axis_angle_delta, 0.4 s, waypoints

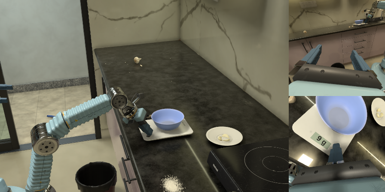R 394 -570 37, 45 -35 -82, 1 -92 40, 0. L 357 303 44, 56 -82 -7, -80 -52 -31, 94. Camera -641 -1221 773, 76 49 -42, 53 -85 -4

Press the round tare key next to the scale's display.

right position: 0.0 0.0 0.0; rotation: 0.65 0.73 -0.21 0.2
left position: 0.0 0.0 0.0
